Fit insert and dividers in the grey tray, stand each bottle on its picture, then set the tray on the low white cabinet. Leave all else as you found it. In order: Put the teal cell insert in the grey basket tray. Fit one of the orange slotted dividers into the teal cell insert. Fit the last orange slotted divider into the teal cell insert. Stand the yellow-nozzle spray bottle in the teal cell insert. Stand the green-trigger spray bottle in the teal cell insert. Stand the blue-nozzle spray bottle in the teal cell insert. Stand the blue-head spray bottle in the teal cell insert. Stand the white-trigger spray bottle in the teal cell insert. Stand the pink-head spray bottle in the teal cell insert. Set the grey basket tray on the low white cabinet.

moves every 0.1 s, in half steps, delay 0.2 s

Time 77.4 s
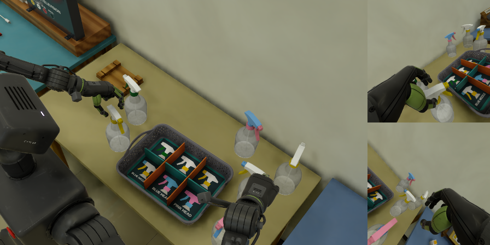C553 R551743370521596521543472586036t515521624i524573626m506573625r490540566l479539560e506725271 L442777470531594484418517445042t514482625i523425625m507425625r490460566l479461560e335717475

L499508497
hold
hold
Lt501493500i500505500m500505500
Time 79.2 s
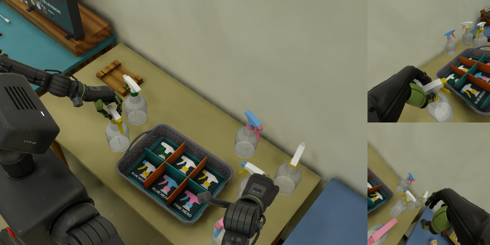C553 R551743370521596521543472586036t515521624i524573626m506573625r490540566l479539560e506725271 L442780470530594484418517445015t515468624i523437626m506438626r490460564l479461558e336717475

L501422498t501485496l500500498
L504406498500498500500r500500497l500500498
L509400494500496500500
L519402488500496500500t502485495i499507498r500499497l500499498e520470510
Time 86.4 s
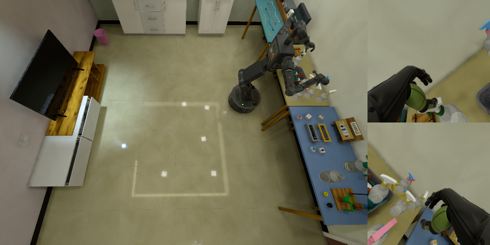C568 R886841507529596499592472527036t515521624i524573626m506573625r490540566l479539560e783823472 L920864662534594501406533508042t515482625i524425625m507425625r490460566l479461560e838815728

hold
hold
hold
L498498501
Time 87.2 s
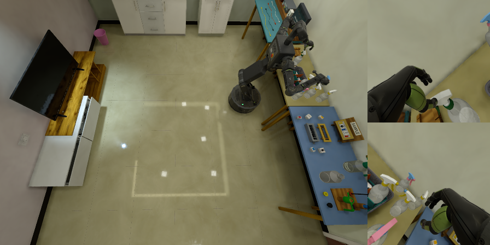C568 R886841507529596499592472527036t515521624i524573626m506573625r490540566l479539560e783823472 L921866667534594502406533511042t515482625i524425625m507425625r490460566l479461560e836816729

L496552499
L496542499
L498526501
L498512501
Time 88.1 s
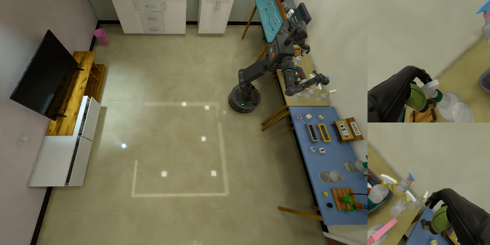C568 R886841507529596499592472527036t515521624i524573626m506573625r490540566l479539560e783823472 L920879667535594502407534511041t515482625i524425625m507425625r490460566l479461560e837821728

Lt500495500i500505500m500505500
Lt500496500i500505500m500505500
Lt500495500i500505500m500505500
Lt500495500i500505500m500505500
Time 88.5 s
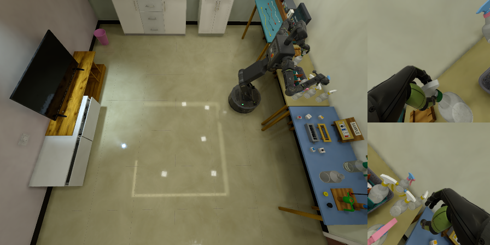C568 R886841507529596499592472527036t515521624i524573626m506573625r490540566l479539560e783823472 L920879667535594502407534511028t515475625i524432625m507432625r490460566l479461560e837821728

Lt500495500i500505500m500505500
Lt500498500i500505500m500506500
Lt500496499i500502499m500502499
Lt500490497i499503499m499503498r500500498l500499498
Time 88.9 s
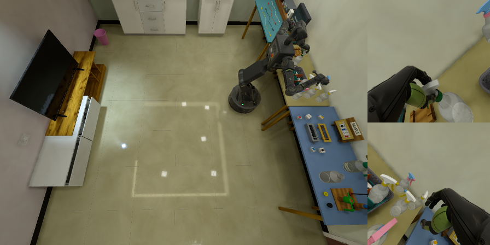C568 R886841507529596499592472527036t515521624i524573626m506573625r490540566l479539560e783823472 L920879667535594502407534511018t515471625i524437626m507437626r490460566l479461560e837821728

Lt501484495i499505498m499505497r500500497l501500497
L498494501i499506498m499507497
L498470501t501485496i499508498m500508497r500500497l501500497
L497442497500502500500r500500497
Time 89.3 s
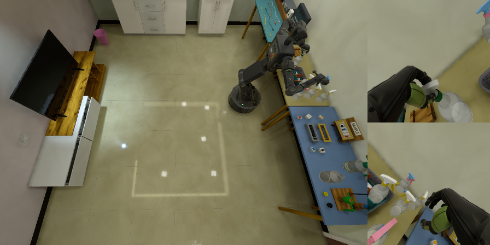C568 R886841507529596499592472527036t515521624i524573626m506573625r490540566l479539560e783823472 L920879667534594502407534511016t515469624i524437625m506437625r490460563l479461557e837821728

L493422483500506500500l500500498e501466502
L491412465502508501500r500499497l500500498
L487410454502510501500
L485412444501514502500m499506498r500499497l500499498
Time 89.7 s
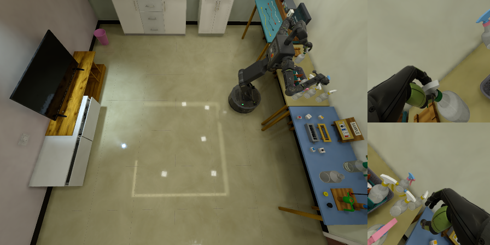C568 R886841507529596499592472527036t515521624i524573626m506573625r490540566l479539560e783823472 L919864663534594502407533514016t515469625i524439625m506438625r490460560l479461555e837815728

L482424432501518502500
L479440421501520502500
L476460411501522504500t502485495r500499498l500499499e544472465
L474478405501524504500e550472453
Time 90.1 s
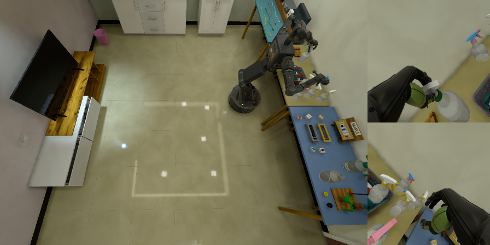C568 R886841507529596499592472527036t515521624i524573626m506573625r490540566l479539560e783823472 L915847647532595498409532526016t515469625i524438625m506438625r490459558l478460553e844809724

L475492401501524504500
L474506403501524504500r500498499l500499499
L478528419499522502500
L482552441499516502500
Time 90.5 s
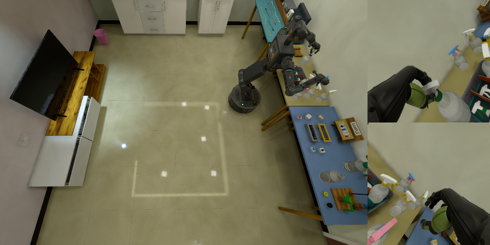C568 R886841507529596499592472527036t515521624i524573626m506573625r490540566l479539560e783823472 L910846625529596494414528543016t515469624i524438626m506438625r490458556l478459551e855805713

L487554468501508502500
L494540487500504500500
L498520499
L497506503
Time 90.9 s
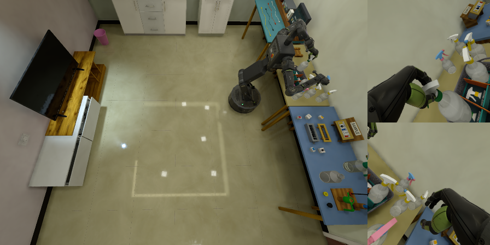C568 R886841507529596499592472527036t515521624i524573626m506573625r490540566l479539560e783823472 L908856616527596492418527550016t515469624i524438626m506438625r490457556l478458551e860811707

hold
hold
hold
hold
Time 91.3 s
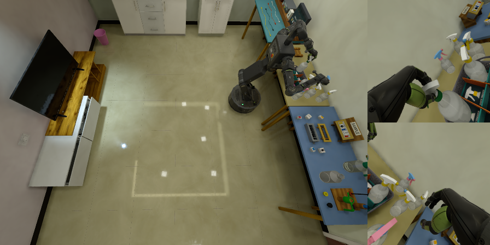C568 R886841507529596499592472527036t515521624i524573626m506573625r490540566l479539560e783824472 L908857616527596492418527550016t515469624i524438626m506438625r490457556l478458551e860811707

hold
hold
hold
hold
hold
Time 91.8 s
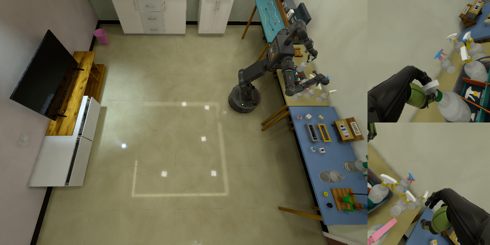C568 R886841507529596499592472527036t515521624i524573626m506573625r490540566l479539560e783823472 L908857616527596492418527550016t515469624i524438626m506438625r490457556l478458551e860811707

Re504512501
Re507524502
Re509530504
Re516532506
Re521540509
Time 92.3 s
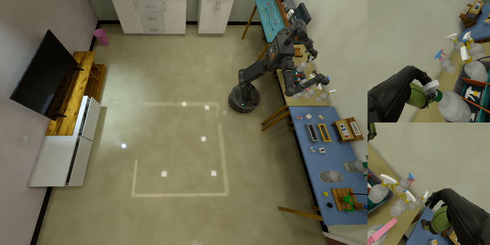C568 R886841507529596499592472527036t515521624i524573626m506573625r490540566l479539560e785828473 L908857616527596492418527550016t515469624i524438626m506438625r490457556l478458551e860811707

Re522546511
Re525550514
Re527552517 Lt500485495
Re520536513
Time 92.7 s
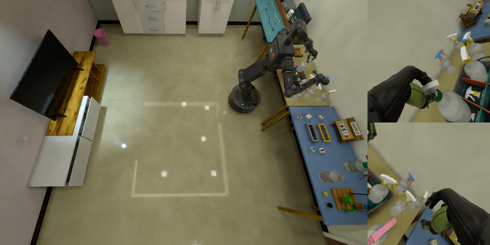C568 R886841507529596499592472527036t515521624i524573626m506573625r490540566l479539560e789838475 L908857616527596492418527550016t515469624i524438626m506438625r490457556l478458551e860811707

hold
hold
hold
L499520498e505510495
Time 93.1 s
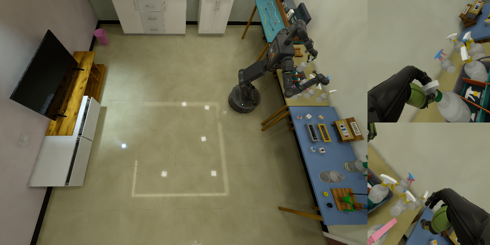C568 R886841507529596499592472527036t515521624i524573626m506573625r490540566l479539560e792843477 L908857616527596492418527550016t514469624i524438626m506438625r490457556l478458551e860811707

L503544495e508522492
L503558497e505532495
L500560500e503536495
L497554503e501532496
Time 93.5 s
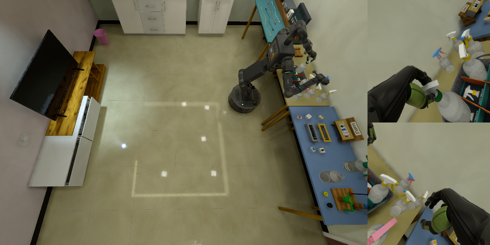C568 R886841507529596499592472527036t515521624i524573626m506573625r490540566l479539560e792843477 L909866615527596492418527550016t514469624i524438626m506438625r490457556l478458551e861816706

L497546503e499530498
L498532501e501522496
L498520501t501489497i499506498m500505498e500514500
L499508502t500496499i500502499m500502499e500504500
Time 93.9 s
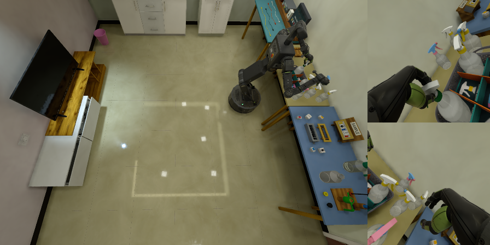C568 R886841507529596499592472527036t515521624i524573626m506573625r490540566l479539560e792843477 L909876615527596492418527550016t514469624i524438625m506438625r490457556l478458551e861822705

Lt500501500i500499500m500499500
Lt500503500i500496500m500497500
Lt500505500i500495500m500495500
Lt501507500i500492500m500493500r500502504l501502504
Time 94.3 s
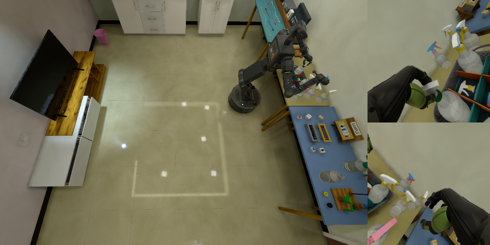C568 R886841507529596499592472527036t515521624i524573626m506573625r490540566l479539560e792843477 L909878615527596492418527550020t514471624i524437625m506437625r490457556l478458551e861822705

Lt501504500i500495500l500501503
Lr500502507l501502506
R501500504t500497500i500502500m500503500 L496492501l500500503
R521512515499504498500 L499468502r500500502l500500503
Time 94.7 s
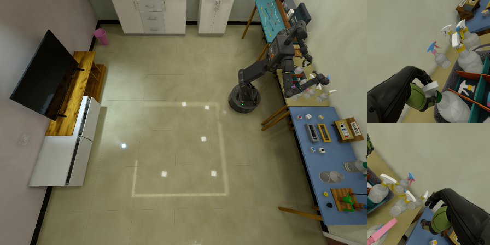C568 R886841507529596499592472527036t515521624i524573626m506573625r490540566l479539560e792843477 L909878615527596492418527550032t515477624i524430625m506430625r490459560l478460555e861823705

R544528525499506496500i500502500 L498442507t500505500i500495500m500495500r500500502l500500502
R565542534499508496500e553516513 L494436531499500498500r500500502
R577550541499512496500e574544530 L487442557501498498500t500504500r500501503
R581552547497512495500e580558543 L481458582503498495500l501500501
